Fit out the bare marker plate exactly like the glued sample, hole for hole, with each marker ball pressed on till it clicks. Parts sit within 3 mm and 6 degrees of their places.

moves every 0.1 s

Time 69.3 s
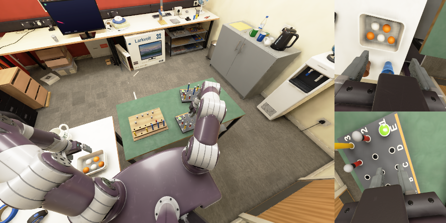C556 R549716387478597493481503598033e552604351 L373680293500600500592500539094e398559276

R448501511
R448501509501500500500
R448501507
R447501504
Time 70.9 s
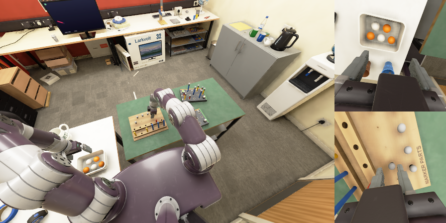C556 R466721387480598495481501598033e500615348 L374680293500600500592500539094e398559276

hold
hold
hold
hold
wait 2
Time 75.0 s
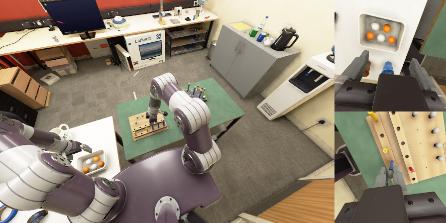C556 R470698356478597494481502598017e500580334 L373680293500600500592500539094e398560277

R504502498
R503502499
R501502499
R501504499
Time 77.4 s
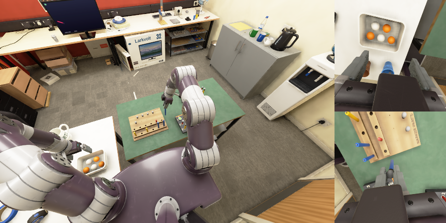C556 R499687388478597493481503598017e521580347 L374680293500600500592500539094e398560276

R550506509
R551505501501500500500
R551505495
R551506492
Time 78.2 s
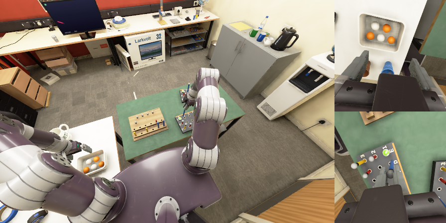C556 R538693387477597494481501598017e545583348 L373680293500600500592500539094e398560276

R510505496
R503501498
hold
hold
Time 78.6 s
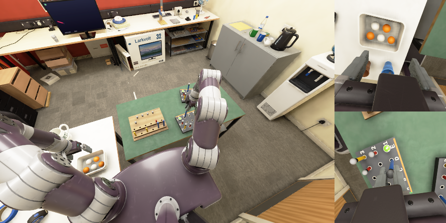C556 R541694387478597494481502598017e547584348 L373680293500600500592500539094e398560276

hold
hold
hold
R499499499
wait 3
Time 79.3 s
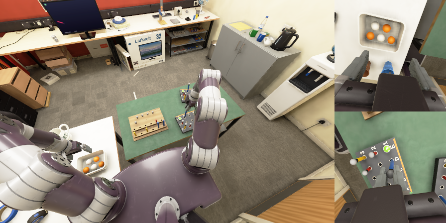C556 R540694387478597494481502598017e546584348 L373680293500600500592500539094e398560276

R501501498
R500504497
R500507498
R500508499
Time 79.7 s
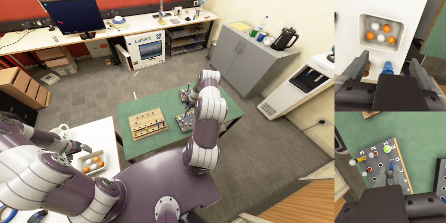C556 R540697386478597494481502598017e546585348 L373680293500600500592500539094e398560276

R500509499
R500510499
R500509499
R500507499
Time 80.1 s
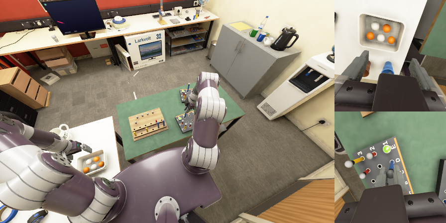C556 R540701386478597494481502598017e547589349 L373680293500600500592500539094e398560276

R500503499
hold
hold
R500500499500500500515
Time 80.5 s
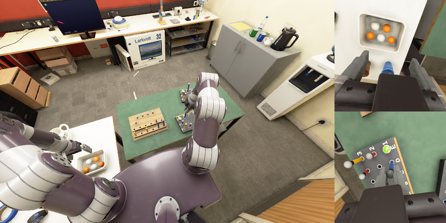C556 R540701386478597494481502598017e547590350 L373680293500600500592500539094e398560277

hold
hold
hold
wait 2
R501492499
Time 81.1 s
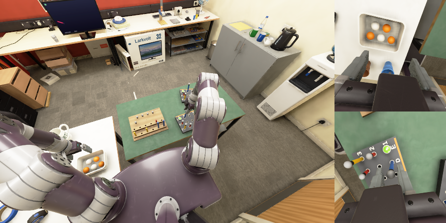C556 R540702386478597494481502598032e547590349 L373680293500600500592500539094e398560276

R499485499
R492481500500501500500
R481482499500503501500
R466490500500504502500
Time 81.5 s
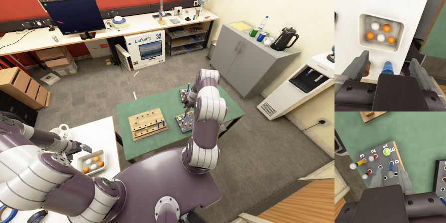C556 R536695386477597495483501599032e544584348 L373680293500600500592500539094e398560276

R453500500500505503500
R448507500500506503500
R447510500500506504500
R448511500501506504500
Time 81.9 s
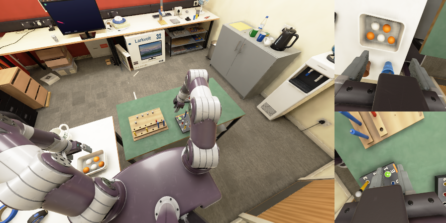C556 R515697387473596496491501600032e532585348 L373680293500600500592500539094e398560276

R449512500501505504500
R449513500501506504500
R448514500501506503500
R448513500500506503500
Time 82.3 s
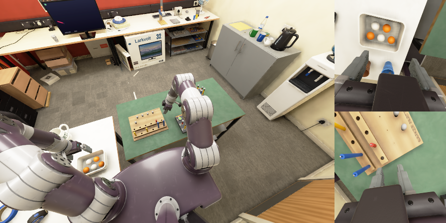C556 R492703387469595500500500600032e519591349 L373680293500600500592500539094e398560276

R448512501501506504500
R449513501501506504500
R449513500501506504500
R449513501501506504500
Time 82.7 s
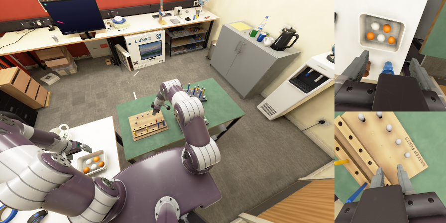C556 R469709387465594503509500600032e506600347 L374680293500600500592500539094e398560276

R449513501501506504500
R449513501501506504500
R450514501501506504500
R453514501501506504500
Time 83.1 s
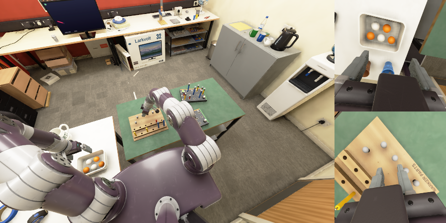C556 R447715388462592506518501598032e494611344 L374680293500600500592500539094e398560276

R458513500501505503500
R468512500502504503500
R480510500
R491506501501501502500
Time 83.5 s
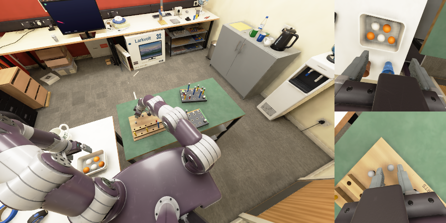C556 R432721388460591509523500597032e488623341 L374680293500600500592500539094e399560276

R498502500500501501500
R501499500
hold
R502501499
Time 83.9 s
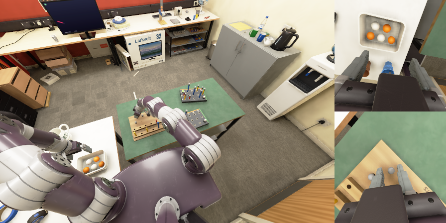C556 R431721388459591510524501597032e487624341 L374680293500600500592500539094e398560276

R502510499
R502518499
R502517499
R501512499
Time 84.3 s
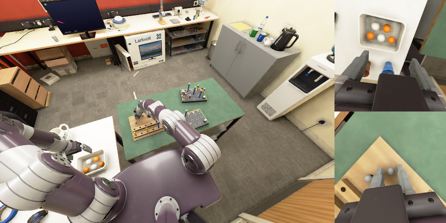C556 R432728388459591509524501597032e488632340 L374680293500600500592500539094e398560276

R501505499
R501501499
hold
hold
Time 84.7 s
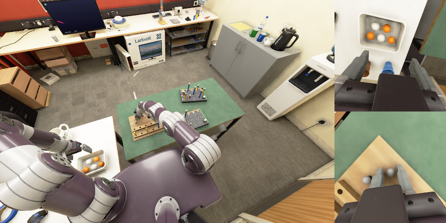C556 R431730388459591510524501597032e489634339 L374680293500600500592500539094e398560276

R502499500500500500468
hold
R501499499
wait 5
R502499499
hold
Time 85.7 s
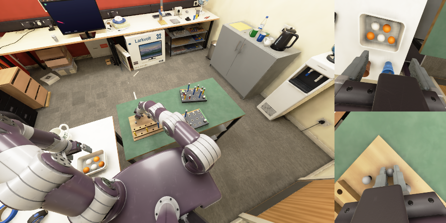C556 R431730388459591510524501597017e489634339 L374680293500600500592500539094e398560276

hold
R502493498
R502486497500499500500
R502482489500496500500
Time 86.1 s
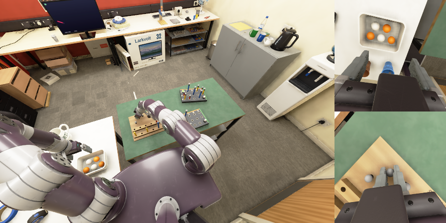C556 R432726387459591509523500597017e488630340 L374680293500600500592500539094e398560276

R503480478500493500500
R504477468500491500500
R504476461499489500500e495459492 Le501501501
R504477457499488500500
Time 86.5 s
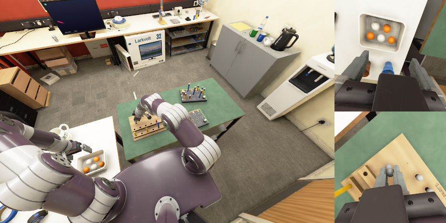C556 R433717373458590504509500600017e486613338 L374680293500600500592500539094e399560276

R505478456499488500500
R505478455499487500500
R505479456499487500500
R504481458499489500500
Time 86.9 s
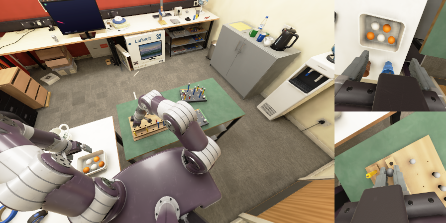C556 R435708354457590497491499600017e487599330 L374680293500600500592500539094e399560276

R504485462499490500500
R503491470499492500500
R502495479499494500500
R502498488
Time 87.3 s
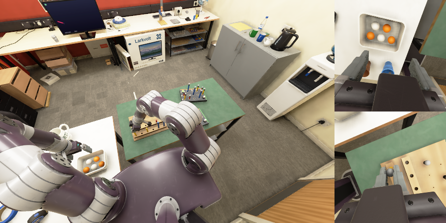C556 R436704343458590492481500598017e487594324 L374680293500600500592500539094e399560277

hold
R501499499500499500500
R501499500
hold
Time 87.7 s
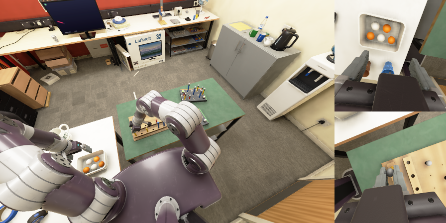C556 R436705342458591491480500598017e487593323 L374680293500600500592500539094e399560276

hold
R502502499
R503505499
R503507500
R502507499
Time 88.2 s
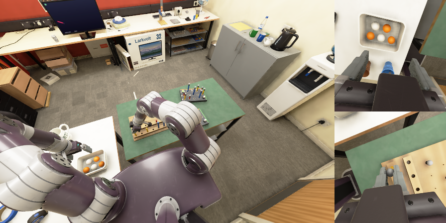C556 R436706343458591491480500598017e487595324 L374680293500600500592500539094e399560277

R501507499501500500500
R501507499
R502505499
hold
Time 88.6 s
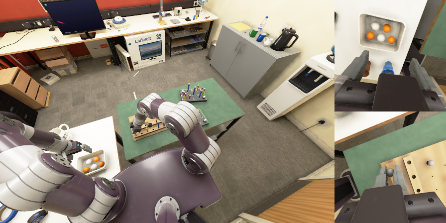C555 R436709343458590492480499598017e487597324 L373680293500600500592500539094e398560277

hold
hold
R502497499
R502489499
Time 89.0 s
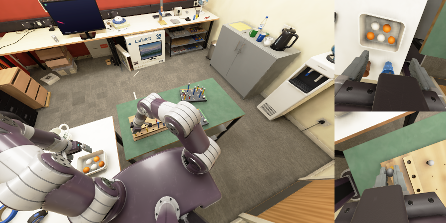C556 R436708343458591492480500598017e487597324 L373680293500600500592500539094e398560277

R501477500500501500500
R504468501
R514465510500502500500
R525467522500504500500
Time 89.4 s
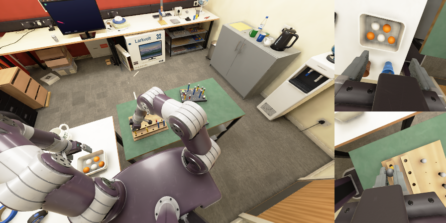C556 R439696345458590493482499598017e490586323 L374680293500600500592500539094e399560277

R533477530499505500500
R538486534499505499500e521486520 Le501501500
R541492535500505499500
R541496535500506500500
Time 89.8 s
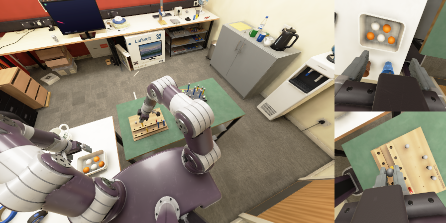C556 R454689359458590496490500599017e500579330 L373680293500600500592500539094e399560276

R541497535501506500500
R542498534501505499500
R543499534500505499500
R545500532500506500500
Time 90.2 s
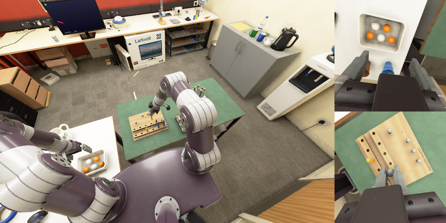C556 R471688374457590499498500600017e511580337 L373680293500600500592500539094e399560276

R546499530501506500500
R547499527501505500500
R549499523500505500500
R551499520500506499500
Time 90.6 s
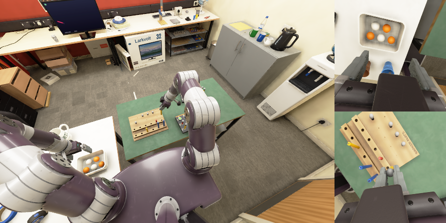C556 R491688386456590503506500600017e524582342 L373680293500600500592500539094e399560276

R552499517501506499500
R553499514501505500500
R554499510500505500500
R554499506500505500500
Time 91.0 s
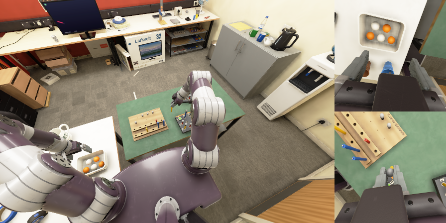C556 R513688393456590507514499599017e537583344 L373680293500600500592500539094e398560276

R554499504500505499500
R554499502500506499500
R554501501500506499500
R554502501500505500500
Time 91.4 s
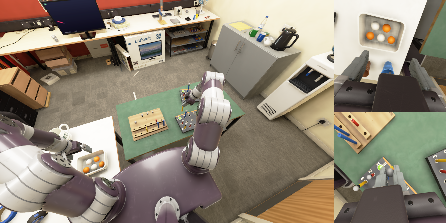C556 R533688394457590510521499598017e550585344 L373680293500600500592500539094e398560276

R554506501500505500500
R552510501500505499500
R545517501500505499500
R537523500500505500500
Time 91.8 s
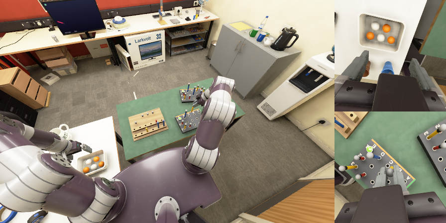C556 R556691395458590513527499596017e563592343 L373680293500600500592500539094e398560276

R523524500501504500500
R510520499501503499500
R503511499
hold
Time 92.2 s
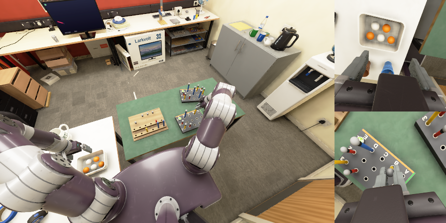C556 R564701396458590515532499595017e567600343 L373680293500600500592500539094e398560276

hold
hold
hold
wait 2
R499499499
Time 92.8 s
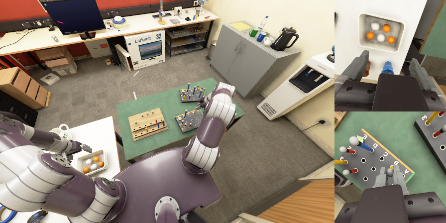C556 R564701396459590515533499595017e567600344 L373680293500600500592500539094e398560276

hold
hold
hold
R499501500500500499500
R499504501
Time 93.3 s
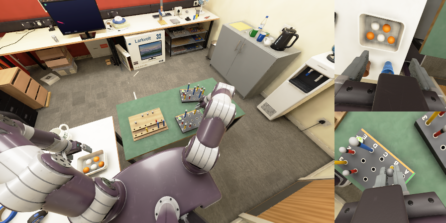C556 R564702396459590515533499595017e566600344 L373680293500600500592500539094e398560276

R500506500500500499500
R500508499
R500510499
R500510499
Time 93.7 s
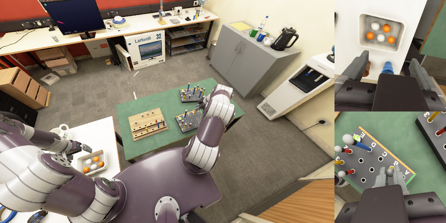C556 R564706396460590515532499595017e566604344 L373680293500600500592500539094e398560276

R500508499
R499506499
R499503499
hold
R500500499
